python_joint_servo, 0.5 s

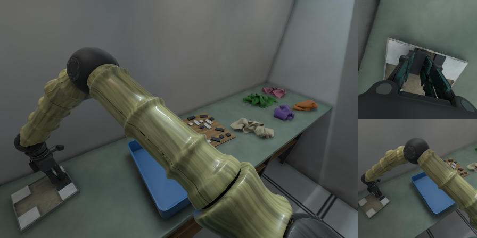R joints 114 -12 33 73 -34 -48 124, 806 184 48, 0 1 -100, -97 -26 -1, 25. Torso joints 664. Base. Camera 122 -50 707, 66 -46 -60, -57 -82 0
arm.servo_j([1.998, -0.208, 0.579, 1.280, -0.597, -0.842, 2.170])
arm.gripper.move(0.025)
torso.move(0.664)
base.move(0.000, 0.000, 0.000)

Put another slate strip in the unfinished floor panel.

arm.servo_j([1.993, -0.210, 0.576, 1.277, -0.597, -0.839, 2.168])
arm.gripper.move(0.020)
